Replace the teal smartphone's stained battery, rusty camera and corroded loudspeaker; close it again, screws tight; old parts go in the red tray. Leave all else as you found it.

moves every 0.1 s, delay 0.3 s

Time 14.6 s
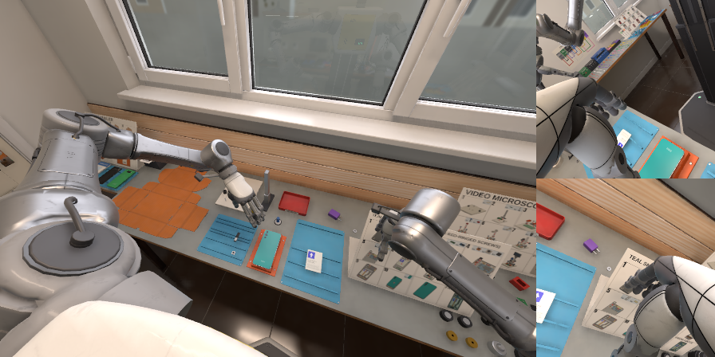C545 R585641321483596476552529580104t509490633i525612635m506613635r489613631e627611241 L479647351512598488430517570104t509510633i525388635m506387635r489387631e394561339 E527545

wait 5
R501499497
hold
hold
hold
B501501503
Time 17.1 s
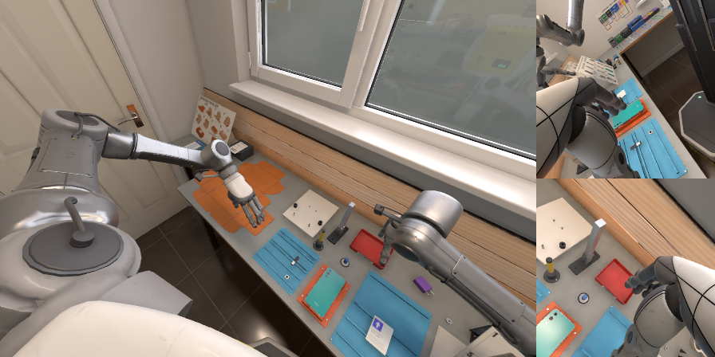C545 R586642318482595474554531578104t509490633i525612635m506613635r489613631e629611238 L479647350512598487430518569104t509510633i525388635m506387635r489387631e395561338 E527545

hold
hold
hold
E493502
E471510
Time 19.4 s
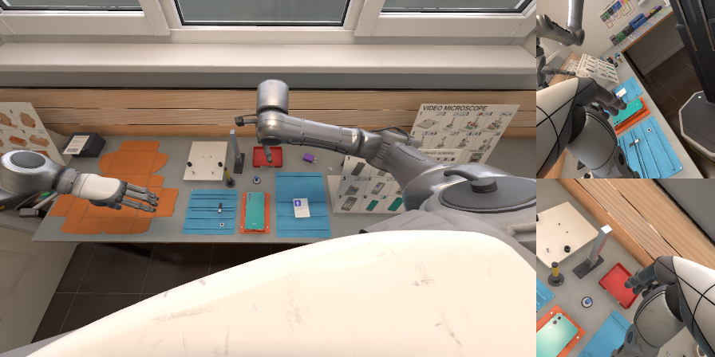C560 R497637356505595470483531594104t509490633i525612635m506613635r489613631e583606330 L399642303517598500402517500104t509509633i525387635m506387635r489387631e348556235 E482560

Li502481483m498473484r494474484
Lt507469477i501492491m499489490r496481485
Li500496496m500495494r499494494
Lt500500497i496509508m500510507r500501500
Lt498513499i490544526m499554522r501531517
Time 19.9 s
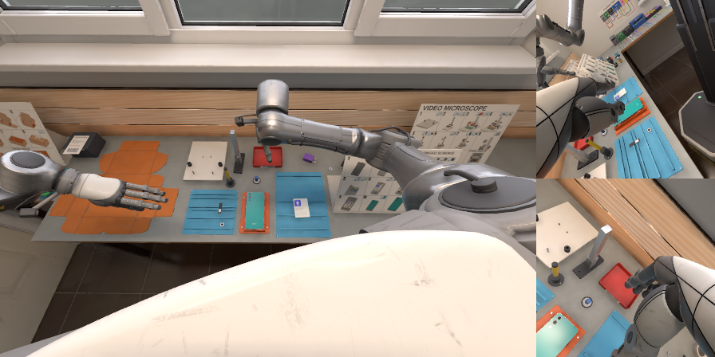C560 R497637356505595470483531594104t509490633i525612635m506613635r489613631e583606330 L399642303517598500402517500039t529400606i528350611m505340616r482349612e348556235 E482560

Lt495533494i491580527m500600502r505584510
Lt493548486i495579512m502596458r507601469
Lt496536482i500551500r506570448
Lt498519483i501524497r503523455
Lt500505495i500507498m500502494
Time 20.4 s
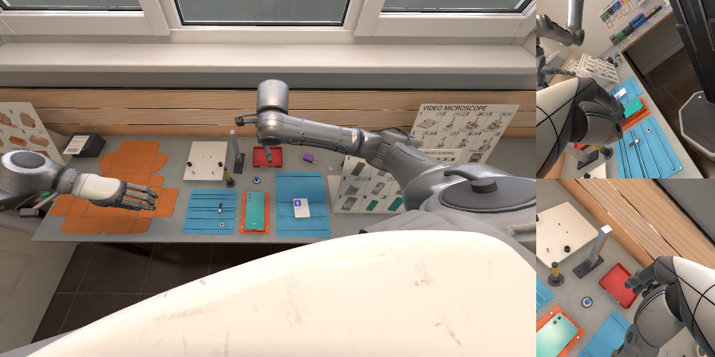C560 R497637356505595470483531594104t509490633i525612635m506613635r489613631e583606330 L399642303517598500402517500000t525423606i517406639m504421628r485411627e348556235 E482560

Lt500504498i500505499m500501494r500500494
Li501505499m500501497r500500497
Rr500496501 Lm500501497
Rr499475499 Li500503499m500500498
Ri501500500r499439478
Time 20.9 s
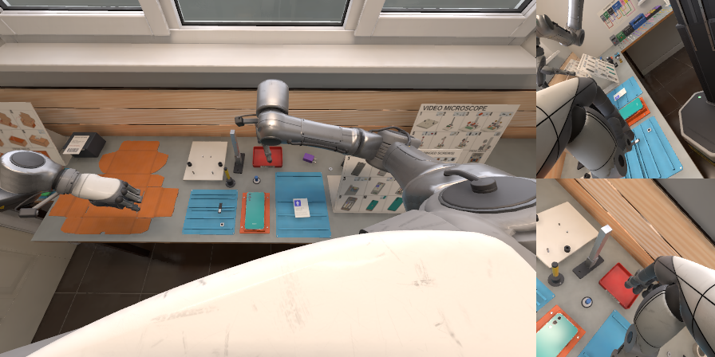C560 R497637356505595470483531594104t509490633i525612635m506613635r489613631e583606330 L399642303517598500402517500000t523451587i518444636m506453583r489456573e348556235 E482560

Rr500438450
Rr502463445
Rr502491464
hold
Rr500500496
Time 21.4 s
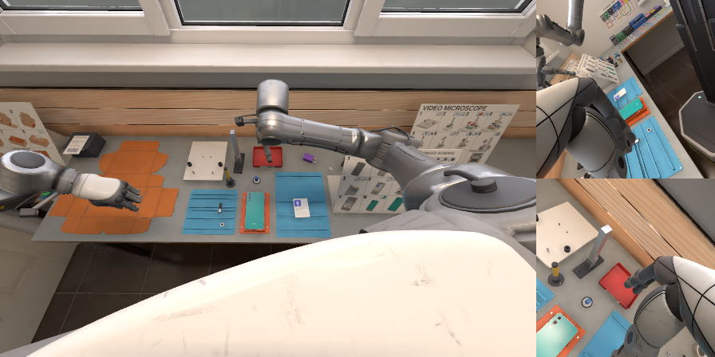C560 R497637356505595470483531594104t509490633i526612635m506613635r488546595e583606330 L399642303517598500402517500000t523452587i519448634m506453580r489456571e348556235 E482560

R501501499t501504501i500497501m500497500 L503500499
R500505500501498501500t501508501i500494501m500494500 L507502499501500500500
R499511501502495501500t502510500i500491500m500491500 L513505500501500499500
R498520503503491502500t502510500i500490500m500490500 L522510500502500498500
R496528504504488503500t502510500i500491499m500490500 L531516500503500497500
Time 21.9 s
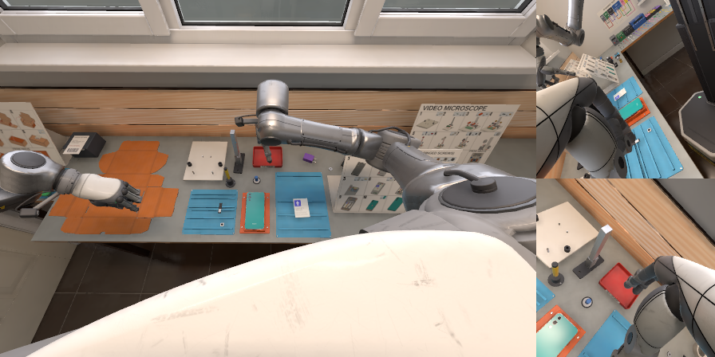C560 R497637356505595470482531594102t509492634i526611635m506611635r489544572e583606330 L400642303517598500402517500000t523452587i519448634m506453580r489456571e348556235 E482560

R495536506505485504500t502510500i500491500m500489500 L540521501505500497500
R494541506506482504500t502510500i500490500m500489500 L545524502506500497500
R494543506507481505500t502510500i500489500m500489500 L548525501505501496500
R494543506507482505500t502510500i500489500m500489500 L548525501505501496500
R494543507507482505500t502509500i500489500m500489500e505508490 L548524501506500496500
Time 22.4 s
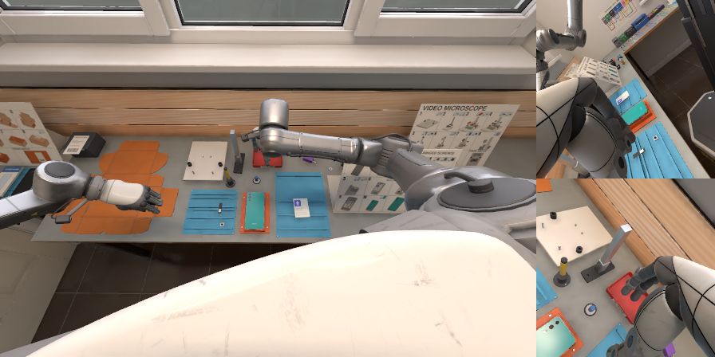C560 R494653360507597478459523588066t512510634i526593636m506593635r489544572e587609325 L417652304522597506402522501000t523452587i519448634m506453580r489456571e350566238 E482560

R493543506507482506500t500504500i500497500m500497500e502507492 L546524501506500496500
R493543506507482506500t500497500i500499500m501500500e500507493 L540521501505500496500
R494542506507483505500t500499500i500497500m500498500 L532517500504500497500
R495537506506484505500t501503500m500496500 L522511500
R496530504505487504500 L514506500502500499500
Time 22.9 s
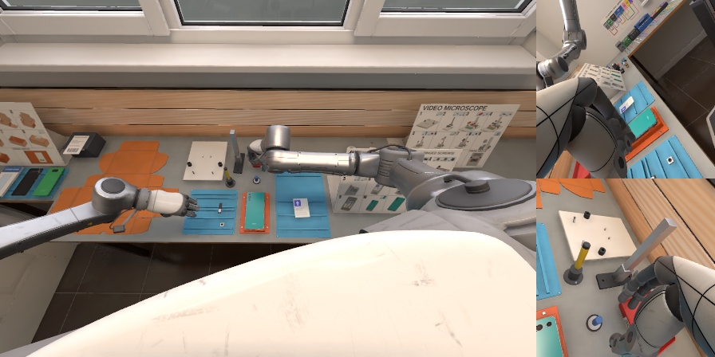C560 R489676364505600492431509572045t514520634i526581636m507582635r489544572e588613321 L440665306529595514404529505000t523452587i519448635m506453580r489456571e356583244 E482560

R497521503504491503500t501509499i499495499m500496499r500500499 L506502499
R498513501503495502500t502524494i499488497m500488496r500500497
Rt500499500i500501500m501500500r501500500
R501501499500499501500t499493501m500504501r500500501
Rt498488503
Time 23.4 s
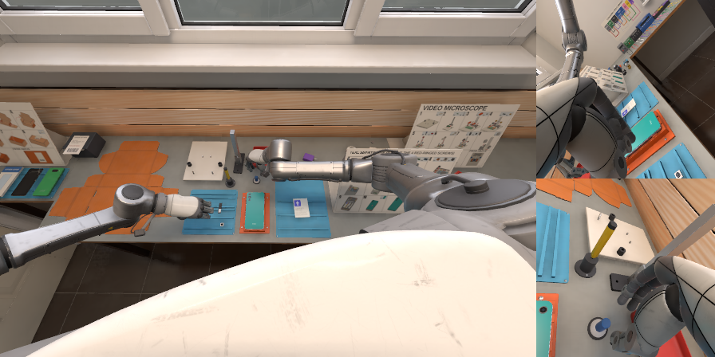C560 R487690367501600499418501557033t515526633i525575635m507576635r489544571e586615319 L447668306531594516405530505000t523452587i519448635m506453580r489456571e359588246 E482560

R501499500
hold
hold
R499499499 L501499499
hold
R499499499
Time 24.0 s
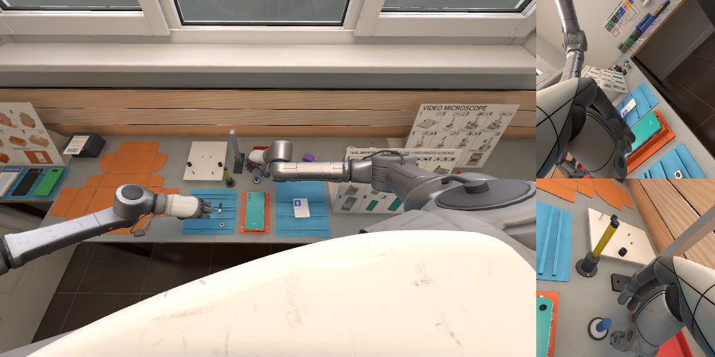C560 R487691367500600500417500556037t514524634i525577635m507578635r489544571e586616319 L447668306531594517405530505000t523452587i519448635m506453580r489456571e359588246 E482560

L501499499
hold
hold
R501501499
R501505498
R501510497
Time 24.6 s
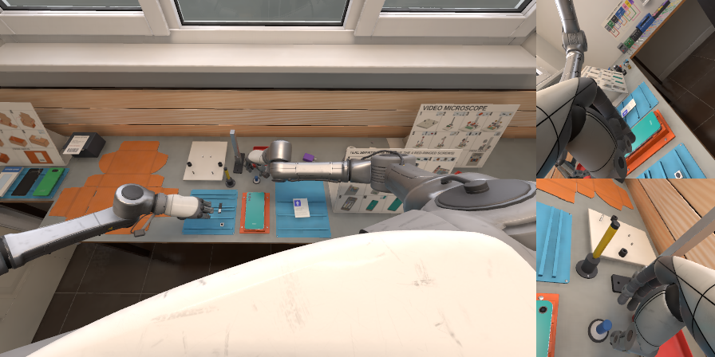C560 R486691367500600500417500556037t514524634i525577635m507578635r489544571e585616319 L447668306531594517405530505000t523452587i519448635m506453580r489456571e359588246 E482560

R501514497
R501514497
R501511497
R501506498
hold
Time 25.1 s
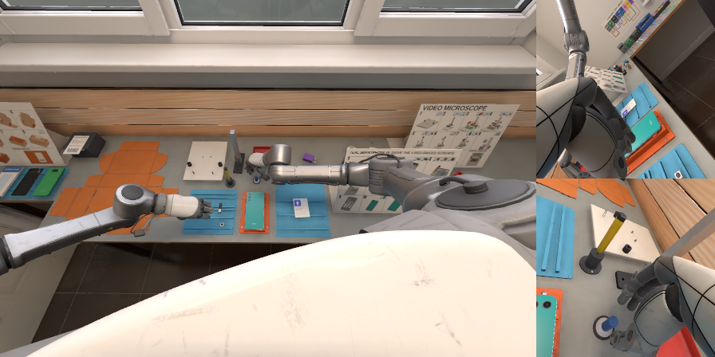C560 R487696366500600500417500556037t514524634i525577635m507578635r489544571e584618317 L447668306531594517405530505000t523452587i519448635m506453580r489456571e359588246 E482560

hold
R501499499
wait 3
R501502499
R500504499
R500505499
R500504499
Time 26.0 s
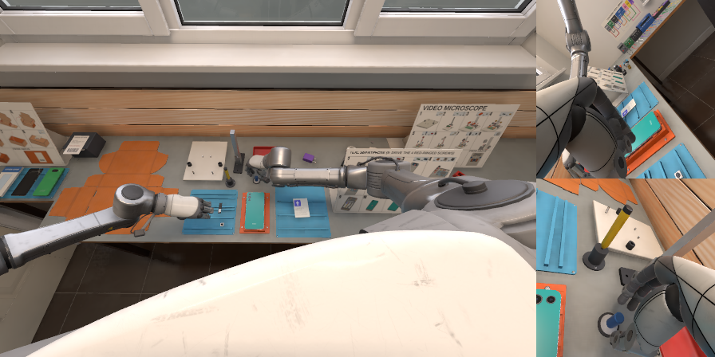C560 R487698366500600500417500556037t514524634i525577635m507578635r489544571e583619316 L447668306531594517405530505000t523452587i519448635m506453580r489456571e359588246 E482560

R501504499
R501504499
R500504499
R500504499
R501505500
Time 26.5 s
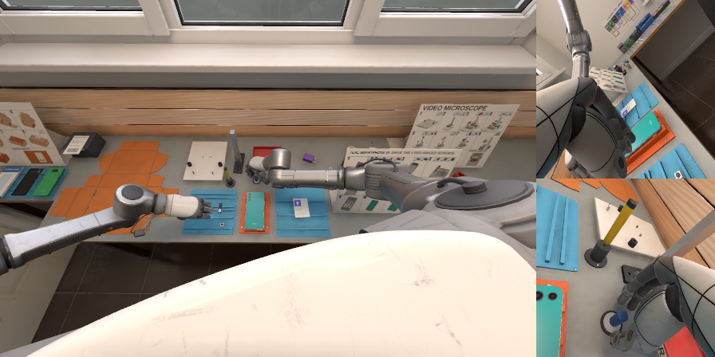C560 R487701366500600500417500556037t514524634i525577635m507578635r489544571e582621315 L447668306531594517405531505000t523452587i519448635m506453580r489456571e359588246 E482560

R501505500
R501504499
R501504499
R501504499
R500505499
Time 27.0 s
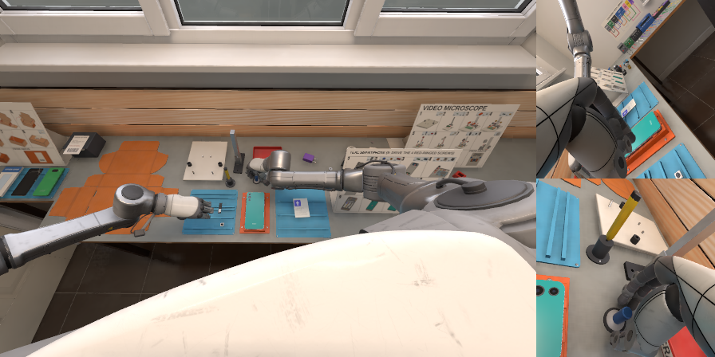C560 R487704366500600500417500556037t514524634i525577635m507578635r489544571e581621315 L447668306531594517405530505000t523452587i519448635m506453580r489456571e359588246 E482560

R500505499
R501499499
R501499499
hold
hold
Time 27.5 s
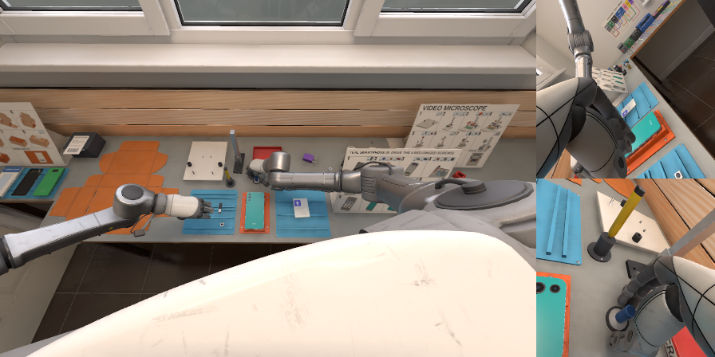C560 R486706366500600500417500555038t514523634i525577635m507578635r489544571e580622315 L447668306531594517405530505000t523452587i519448635m506453580r489456571e358588246 E482560

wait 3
R500500499
hold
R500501499
hold
R501500499
hold
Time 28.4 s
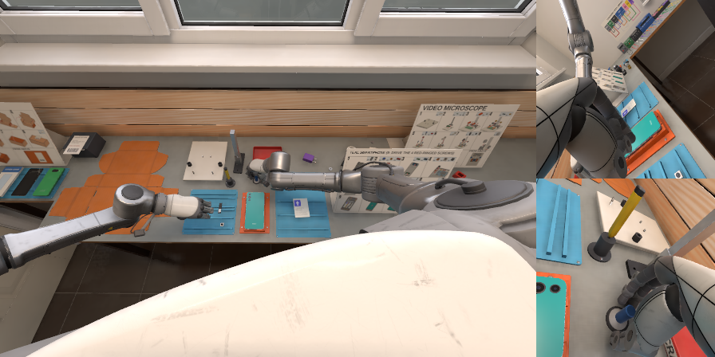C560 R486705366500600500417500555038t514524634i525577635m507578635r489544571e580622314 L447668306531594517405530505000t523452587i519448635m506453580r489456571e358588246 E482560

hold
R500498499
R500496499
R500493499501501500500
R499491499
R499492498
R500494499
R501496500
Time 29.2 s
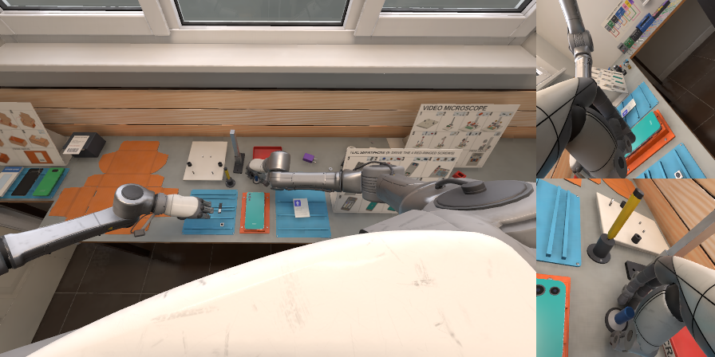C560 R486704365500600500417500556037t514524634i525577635m507578635r489544571e581622314 L447668306531594516405531505000t523452587i519448635m506453580r489456571e359588246 E482560

R501498500
hold
hold
hold
hold
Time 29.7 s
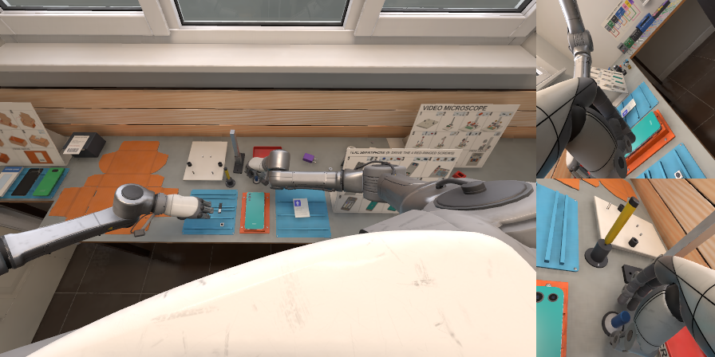C560 R486702365500600500417500556037t514524634i525577635m507578635r489544571e581622314 L447668306531594517405531505000t523452587i519448635m506453580r489456571e359588246 E482560

R501499499
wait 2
R501500499t501504500i500497500m500497500
Rt501506500i500495500m500496500
R501499499m500496500
Rt501505500i500495500m500496500
Rt501504500i500495500m500496500
Rt501504500i500495500m500496500
Rt501504500i500495500m500496500
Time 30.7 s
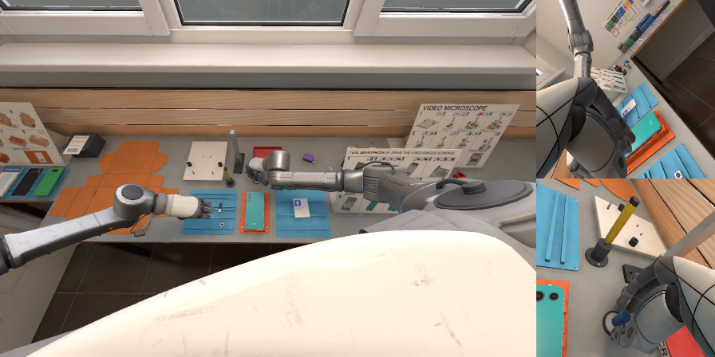C560 R486702365500600500417500556026t515530634i525572635m507573635r489544571e582622314 L447668306531594517405531505000t523452587i519448635m506453580r489456571e359588246 E482560

Rt501504500i500495500m500496500
Rt501504500i500495500m500496500
Rt501504500i500495500m500496500
Rt500502500i500496500m500496500
Rt500499500i500500499m500496501
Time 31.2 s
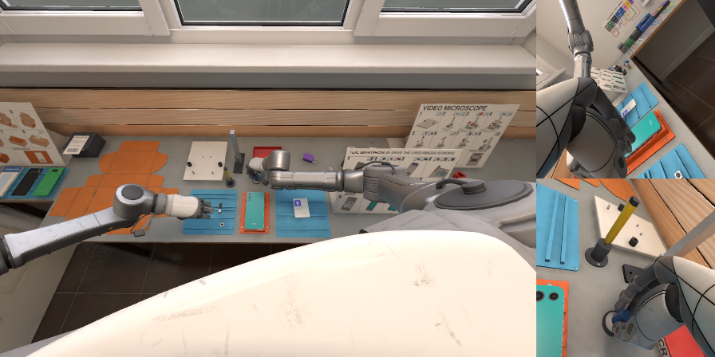C560 R486702365500600500417500556014t516536634i525565636m507567635r489544571e582622314 L447668306531594517405531505000t523452587i519448635m506453580r489456571e359588246 E482560

Rt500502499i500498499m500501500
Rt501512496i499493498m500497498r500500499
Rt502521493i498489497m500493496r500500497
Rt501513496i498492498m500495498
Rt501514496i498491497m499494498r500500497
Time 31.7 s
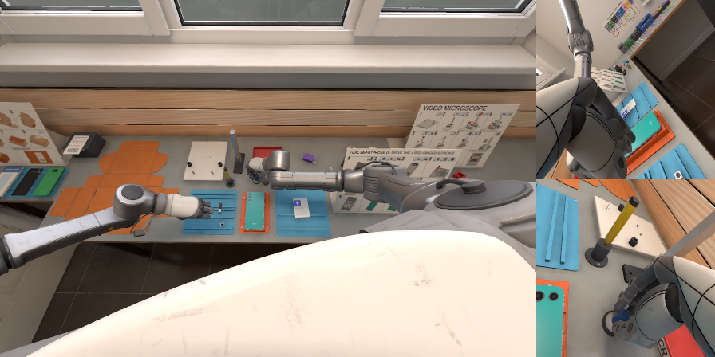C560 R486702365500600500417500556010t516537634i526563635m507563635r489544571e582622314 L447668306531594517405531505000t523452587i519448635m506453580r489456571e359588246 E482560

Rt501516494i498490496m499493497r500500497
Rt501518494i498489496r500500497
Rt501518494i497489496m500493497r500501497
Rt501518494r500501497
Rt501517494r500501497
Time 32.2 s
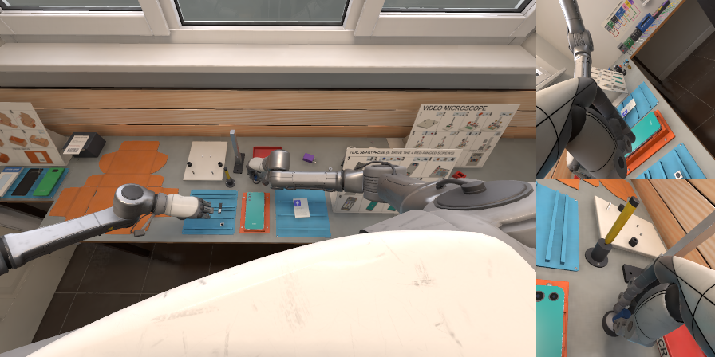C560 R486702365500600500417500556005t517540634i526561635m506562634r489544566e582622314 L447668306531594517405531505000t523452587i519448635m506453580r489456571e359588246 E482560

Rt501517494r500501497
Rr500498502
hold
hold
Rr500498502
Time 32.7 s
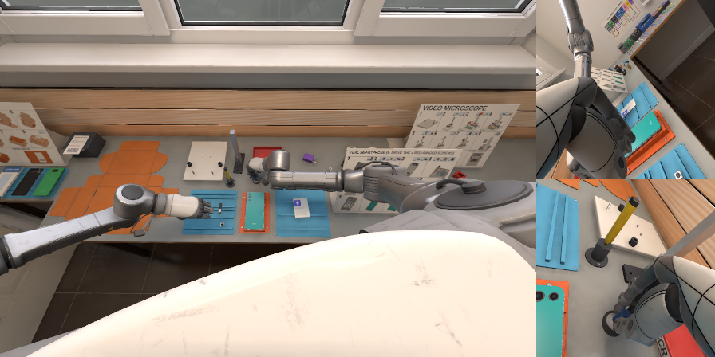C560 R486702365500600500417500556004t517541634i525561636m506561634r489545562e582622314 L447668306531594517405531505000t523452587i519448635m506453580r489456571e359588246 E482560

Rr500498502
Rr500498502
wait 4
R501496499 L505502498501500500500
R501492499 L512506496503500500500
R501485499 L522512493506500500500
